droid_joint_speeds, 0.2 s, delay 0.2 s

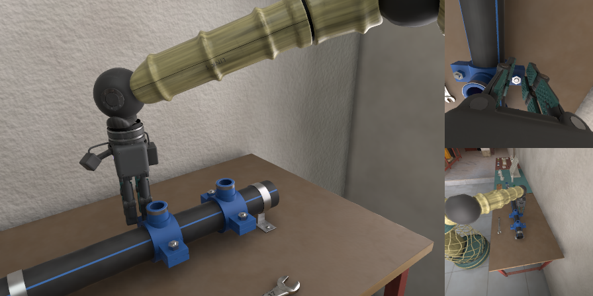R joints 107 15 62 80 111 70 -23, 840 40 99, 1 0 -100, 99 -16 1, 24. Torso joints 600. Camera 250 182 453, 80 -46 -37, -51 -86 -4

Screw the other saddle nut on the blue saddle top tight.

[0.01, 0.00, -0.01, 0.02, -0.02, 0.00, -0.01, 0.92, 0.000]
